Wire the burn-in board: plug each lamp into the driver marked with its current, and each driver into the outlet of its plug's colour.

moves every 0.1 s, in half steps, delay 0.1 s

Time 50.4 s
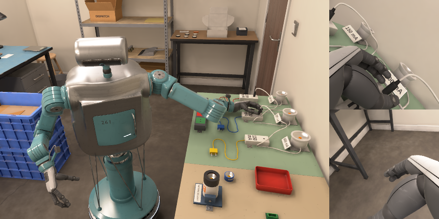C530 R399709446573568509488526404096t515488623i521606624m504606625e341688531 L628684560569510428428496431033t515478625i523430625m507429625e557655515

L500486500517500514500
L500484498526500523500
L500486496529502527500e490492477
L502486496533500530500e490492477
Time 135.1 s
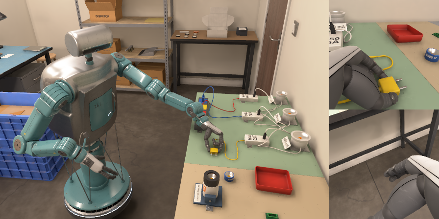C530 R431709483545568558559526424096t515488623i521606624m504606625e330688503 L555692489487571431402500518015t515472623i515428625m506456570e487655579

Lt503471489i507542482m500500497
L500486500t502478493i505536487m500500497
L500460500t503479494i505533489m500500497e512494517
L500430504t503474492i504529490m500500497e525484529
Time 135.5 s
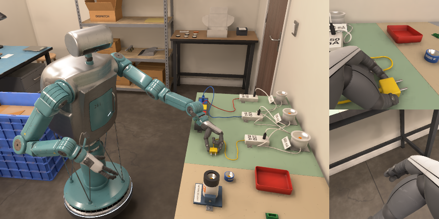C530 R431709483545568558559526424096t515488623i521606624m504606625e330688503 L555689488487571431402500518018t514478624i516434625m506456566e488655580

L499408510e529476533
L498394516502504500500t503471491i505526490m500499498
L499392524508508499500t504466488i506531487
L501400532515516496500m500499498
